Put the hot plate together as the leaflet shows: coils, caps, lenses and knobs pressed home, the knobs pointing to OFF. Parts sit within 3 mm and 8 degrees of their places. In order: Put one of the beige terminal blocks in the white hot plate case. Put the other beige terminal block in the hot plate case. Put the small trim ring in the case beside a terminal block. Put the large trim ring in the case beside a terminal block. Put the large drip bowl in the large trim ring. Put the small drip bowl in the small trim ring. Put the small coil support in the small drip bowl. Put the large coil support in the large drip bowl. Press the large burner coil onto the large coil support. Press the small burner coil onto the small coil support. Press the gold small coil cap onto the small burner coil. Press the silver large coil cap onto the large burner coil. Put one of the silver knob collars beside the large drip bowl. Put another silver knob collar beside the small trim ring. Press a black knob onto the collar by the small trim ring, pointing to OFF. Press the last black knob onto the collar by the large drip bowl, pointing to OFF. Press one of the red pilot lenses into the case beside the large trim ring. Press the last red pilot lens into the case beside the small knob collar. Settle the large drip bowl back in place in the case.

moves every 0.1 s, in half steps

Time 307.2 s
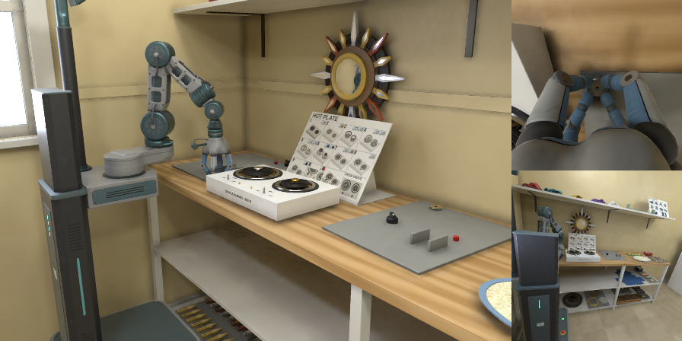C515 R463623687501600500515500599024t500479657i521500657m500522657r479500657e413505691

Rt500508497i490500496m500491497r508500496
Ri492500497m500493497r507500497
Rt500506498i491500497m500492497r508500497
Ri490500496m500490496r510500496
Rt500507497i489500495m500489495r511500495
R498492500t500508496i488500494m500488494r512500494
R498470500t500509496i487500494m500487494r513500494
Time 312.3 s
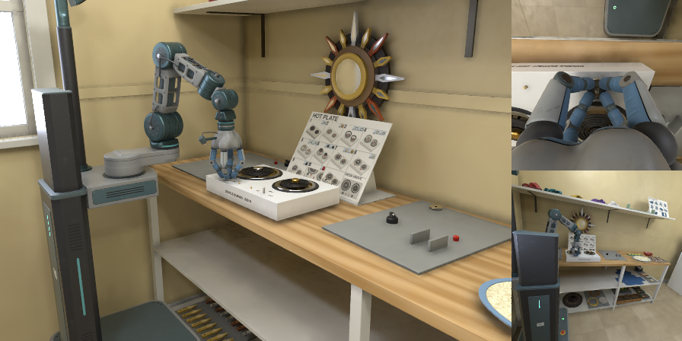C515 R476609641500600500515500599020t500482656i519500656m500521656r480500656e425506675

Rt500485502i514500502m500512502r487500502
Ri515500502m500513502r486500502
Rt500495501i507500501m500507501r493500501
Rt500499500r498500500
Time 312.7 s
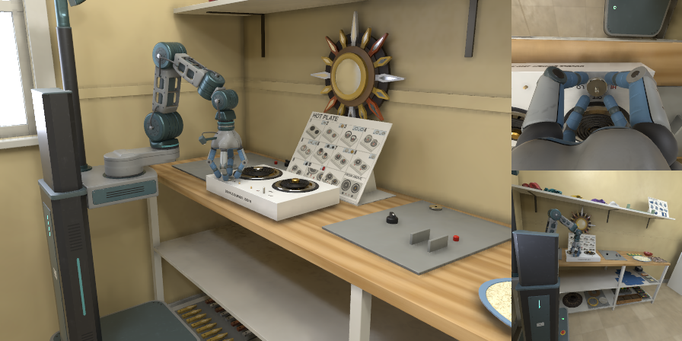C515 R476609641500600500515500599045t500468658i532500657m500532657r468500657e425506675

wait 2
R500490500
R500480500t500497500i503500500m500503500r497500500
R500478500
R500482500i502500500
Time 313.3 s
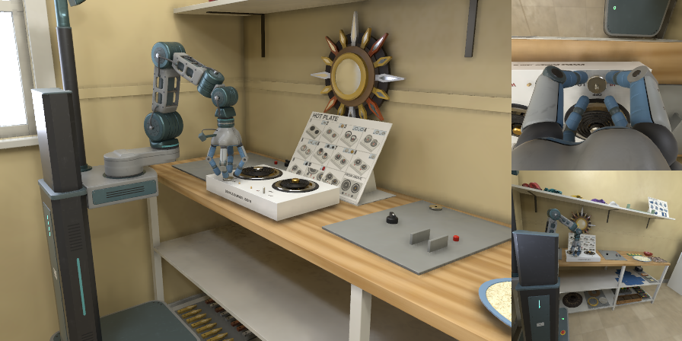C515 R476606641500600500515500599050t500465658i535500657m500535657r465500657e423506676

R500490500r499500500
hold
hold
hold
B500500501
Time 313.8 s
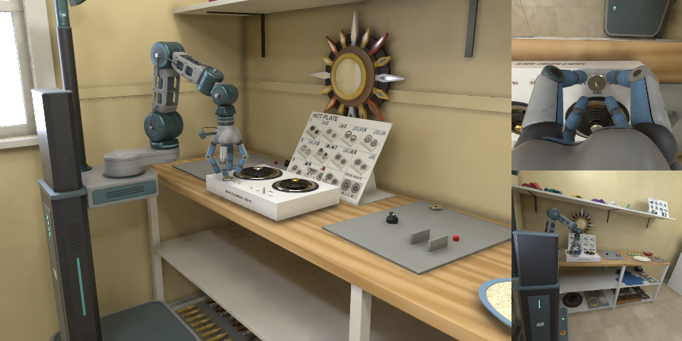C515 R476604641500600500515500599052t500464658i535500657m500536657r464500657e423506676

B498500505
B496500510
B494500516
B492500522
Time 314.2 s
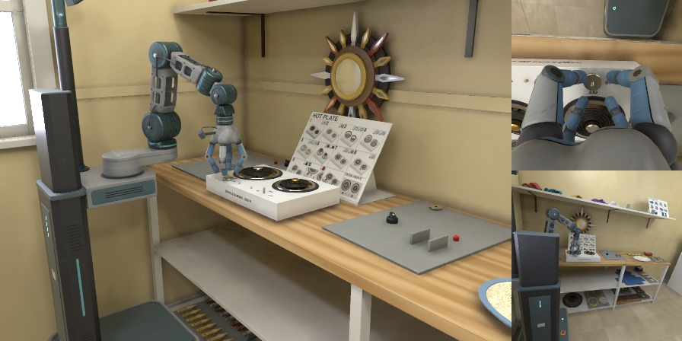C515 R475604643500600500512500599052t500464658i535500657m500536657r464500657e421506677

B490500527
B489500532
B487500536
R500500502 B485499541
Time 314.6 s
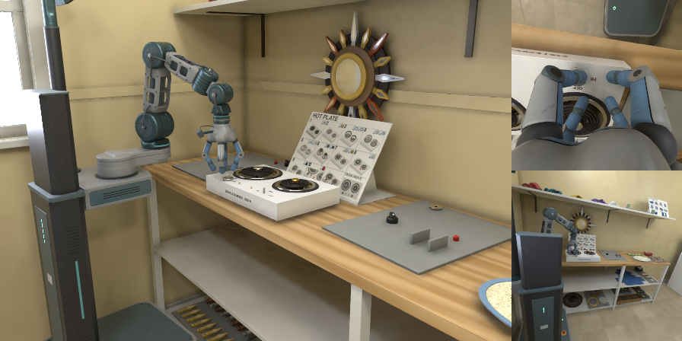C515 R471604651500600500502500600052t500464658i535500657m500536657r464500657e415506679

B483499546
B482499550
B480499553
B478499558
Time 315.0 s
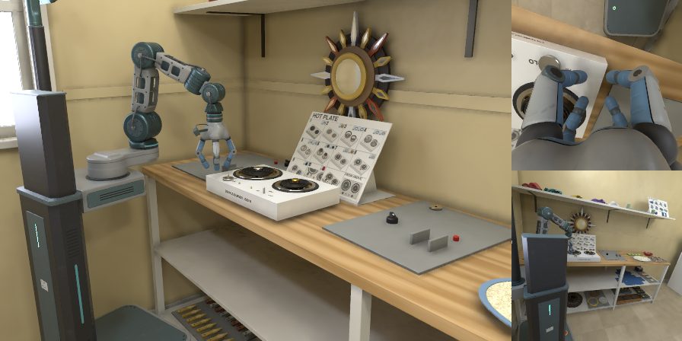C515 R463604663500600500486500599052t500464658i535500657m500536657r464500657e404506681

B477499562
B476498566
B475498569
B474498571
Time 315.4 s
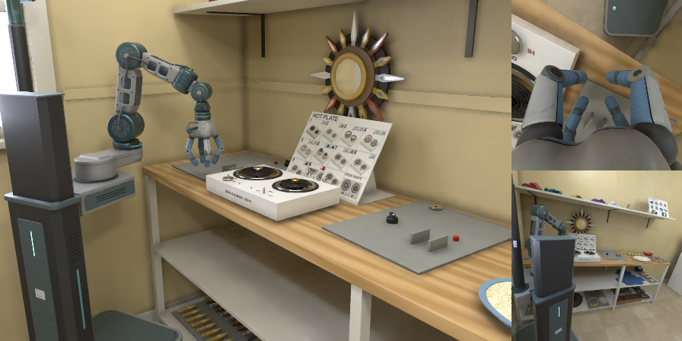C515 R452604674500600500468500595052t500464658i535500657m500536657r464500657e389506681

R500500500 B473498573
B471498576
B470498578
B470497580
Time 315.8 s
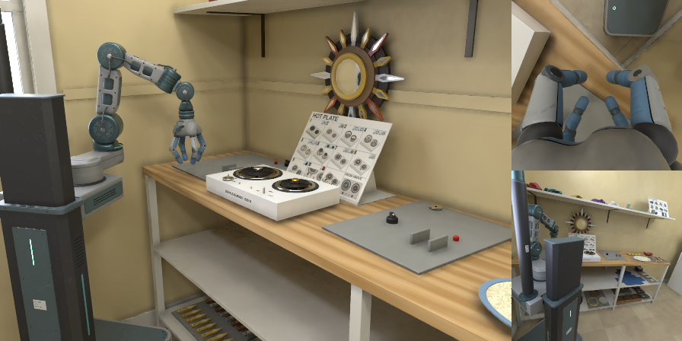C515 R433604686500600500444500583052t500464658i535500657m500536657r464500657e372506677

B470497583
B470497582
R500498500 B469497581
B469497582
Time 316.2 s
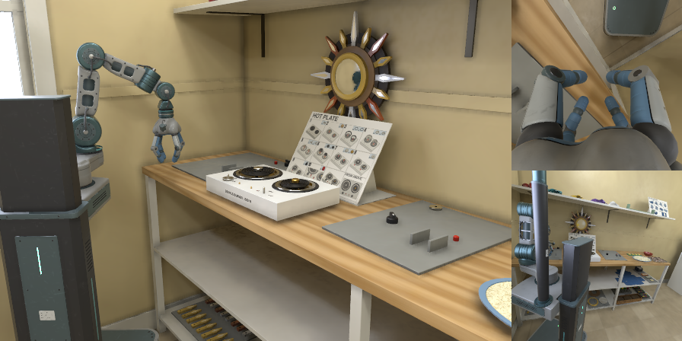C515 R412604694500600500425500566052t500464658i535500657m500536657r464500657e355506669

B469497583
B469497583
B469497583
B469497582
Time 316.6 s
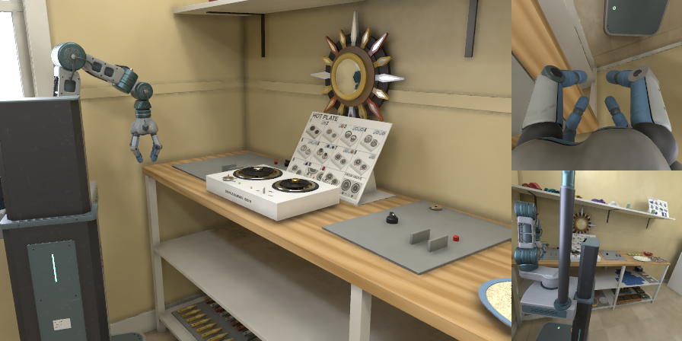C515 R389604695500600500410500544052t500464658i535500657m500536657r464500657e340506656

B470497581
B470497579
B471497577
B472497574
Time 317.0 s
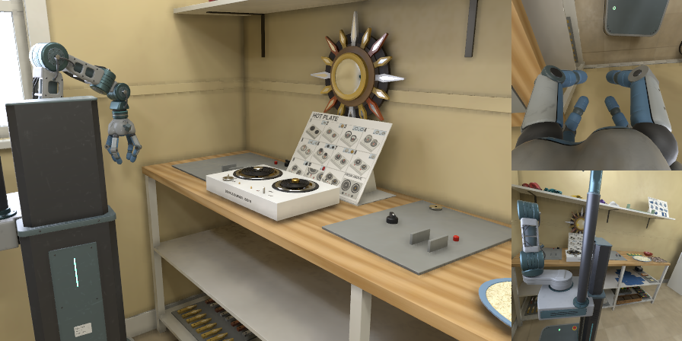C515 R368604690500600500402500521052t500464658i535500657m500536657r464500657e330506641

B473497572
B474497569
B475497566
B476498562
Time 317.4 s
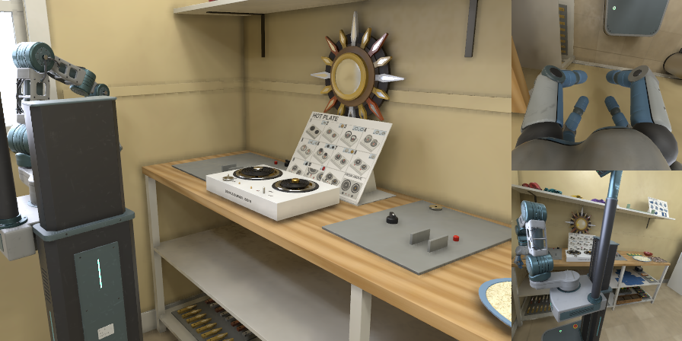C515 R352604683500600500400500501052t500464658i535500657m500536657r464500657e325506625

B478498558
R502500500 B479498555
B481498552
B482498547
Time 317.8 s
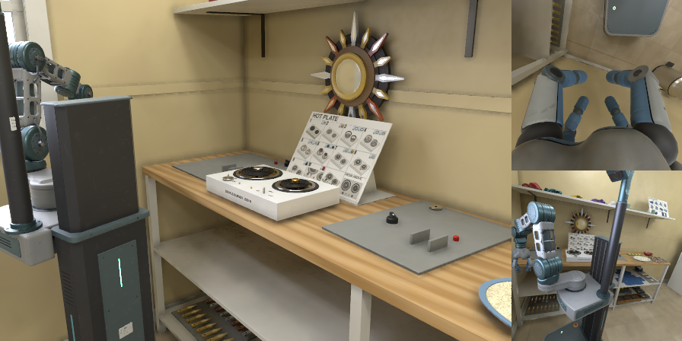C515 R339604673500600500402500481052t500464658i535500657m500536657r464500657e323506612

R500502502498500500500 B484498543
B485498538
B487498533
R502500500 B489499528
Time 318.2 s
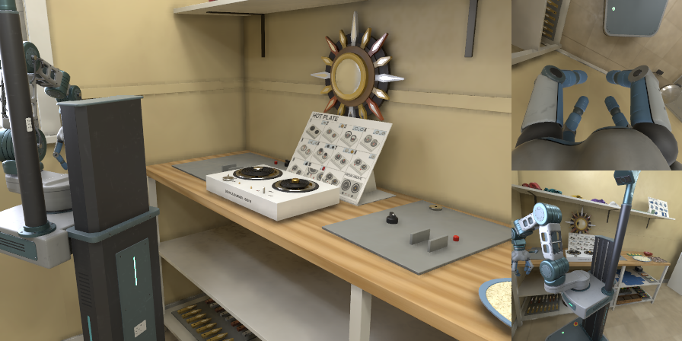C515 R331604666500600500405500470052t500464658i535500657m500536657r464500657e323506603

B491499524
B493499520
B495499516
B497499511
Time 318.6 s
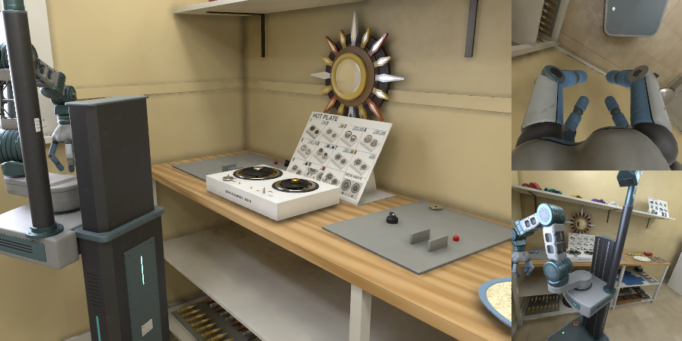C515 R329604662500600500406500465052t500464658i535500657m500536657r464500657e324506599

B498499507
B497499502
B493499495
R502498500 B486499484
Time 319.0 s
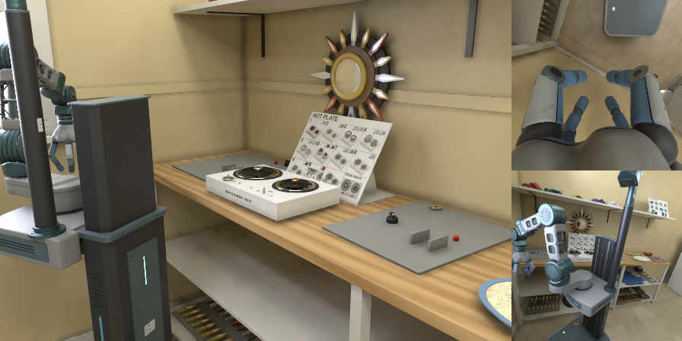C515 R330605661500600499407500464052t500464658i535500657m500536657r464500657e325506598

B478499472
R504498500 B471500459
R504500500 B464501448
B458502440
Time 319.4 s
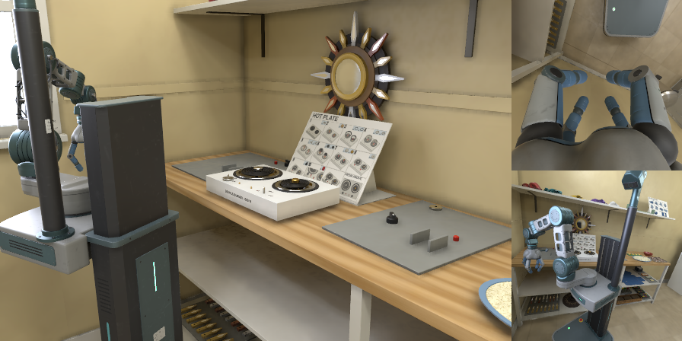C515 R352604658500600499404500473052t500464658i535500657m500536657r464500657e339506596

B452503435
B447504431
R502500500 B442505427
B438506425
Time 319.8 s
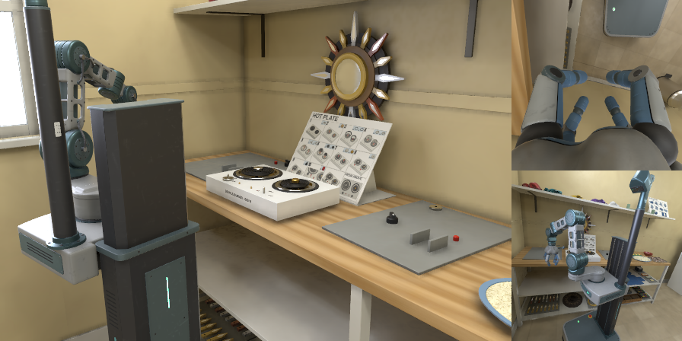C515 R392605649500600499400500492052t500464658i535500657m500536657r464500657e366506590

B434507423
B431507423
B430507423
B429507423
